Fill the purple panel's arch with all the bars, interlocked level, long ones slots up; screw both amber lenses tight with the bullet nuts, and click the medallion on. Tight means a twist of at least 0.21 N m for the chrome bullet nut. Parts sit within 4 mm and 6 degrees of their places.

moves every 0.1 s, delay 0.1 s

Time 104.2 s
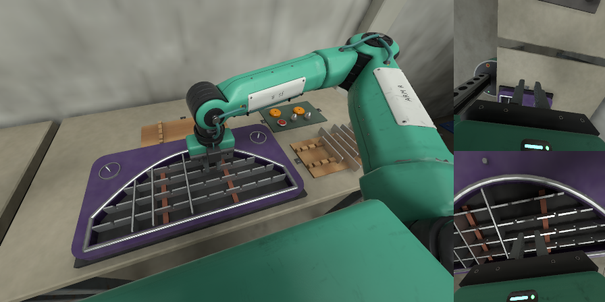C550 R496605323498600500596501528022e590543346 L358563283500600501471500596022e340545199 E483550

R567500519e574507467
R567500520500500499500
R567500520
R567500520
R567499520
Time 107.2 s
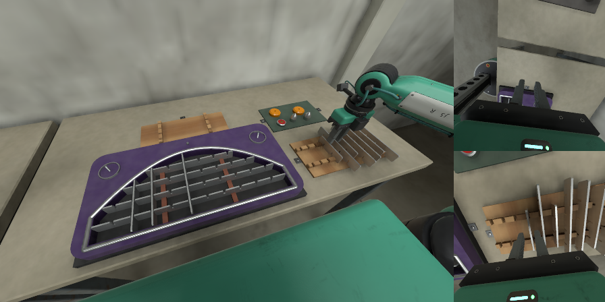C550 R594610351500600500596500528022e653558280 L357563284500600500471500596022e339545200 E483550

R501516499
R500517499
R500516499
R500512499
R500507499
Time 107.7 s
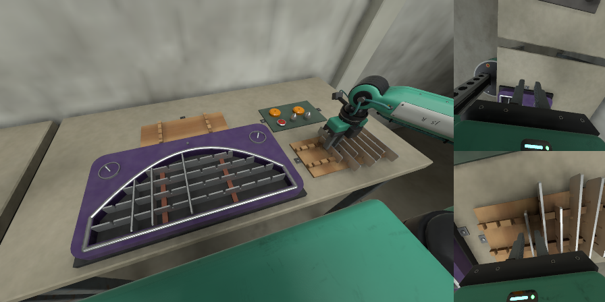C550 R594618351501600501596499529022e653558280 L357563284500600500471500596022e339545200 E483550

R500503499
hold
hold
R501499499500500500478
hold
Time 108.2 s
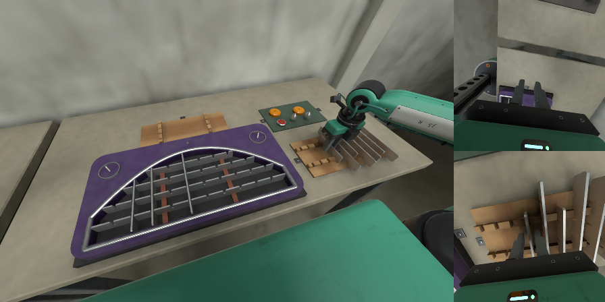C550 R595620351501600501596499529016e653558280 L357563284500600500471500596022e339545200 E483550

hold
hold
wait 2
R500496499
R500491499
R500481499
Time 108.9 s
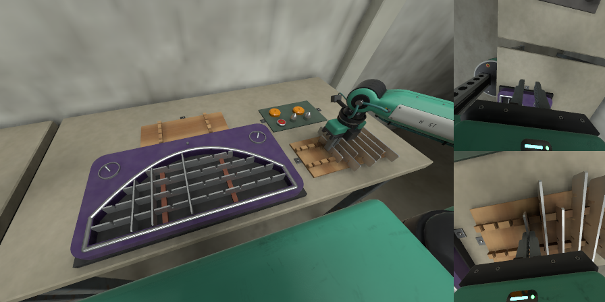C550 R595619351501600501596499529003e653558279 L357563284500600500471500596022e339545200 E483550

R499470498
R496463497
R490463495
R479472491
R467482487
